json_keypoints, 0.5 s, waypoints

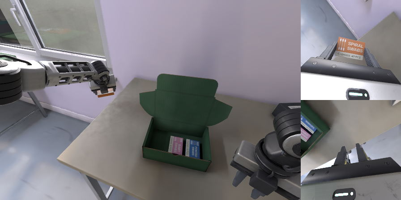R 317 -172 142, 0 0 -100, -42 -91 0, 31. L 652 401 108, 48 32 -82, 55 -83 0, 81. Base. Camera 124 21 525, 76 20 -62, 25 -97 0
{"right": {"points": [316.7, -171.4, 262.1, 327.9, -148.8, 142.1, 306.2, -195.0, 142.2]}, "left": {"points": [594.8, 363.1, 205.8, 680.2, 358.9, 107.7, 624.6, 442.9, 107.5]}, "base": [0.0, 0.0, 0.000]}

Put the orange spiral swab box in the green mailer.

{"right": {"points": [396.1, -224.3, 262.9, 407.3, -201.7, 142.8, 385.6, -248.0, 143.0]}, "left": {"points": [599.5, 258.2, 282.1, 680.3, 271.5, 181.3, 607.3, 338.9, 180.7]}, "base": [-0.1, -0.2, 0.000]}
